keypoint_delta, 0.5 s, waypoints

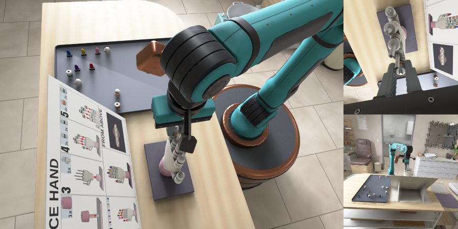R 68 471 214, 0 100 0, -97 0 -23, 16. Camera 692, 11 88 47, 99 -12 0

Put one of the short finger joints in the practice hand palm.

R499501500523500505478500495
